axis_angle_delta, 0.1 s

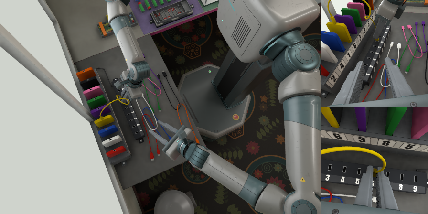R 612 -43 73, 42 -1 -91, -2 -100 0, 8. L 530 177 187, 34 -75 -57, -91 -41 0, 43. Base. Camera 609 388 1226, -12 -27 -96, -91 42 0

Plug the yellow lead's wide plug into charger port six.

right position: -0.1 -0.1 -0.9; gripper: 0.0
left position: 0.0 0.0 0.0
base: 0.0 0.0 0.0
